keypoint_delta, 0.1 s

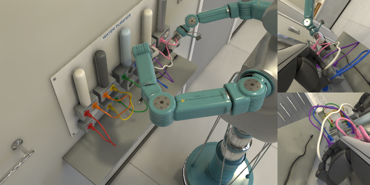R 150 1251 1147, -34 94 2, -62 -21 -76, 0, tips 19 35 106, 20 51 108, 7 45 63. L 43 1099 952, -22 96 14, -55 0 -84, 0, tips 18 -38 107, 19 -53 109, 6 -46 62. Base. Camera 2273, 0 81 58, 100 0 0

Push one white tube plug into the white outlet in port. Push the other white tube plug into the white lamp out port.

R490498513503500500502500501t501515492i503486491m500500500 L498501502501500499501500499t501493496i501507496m500500500 B500500500
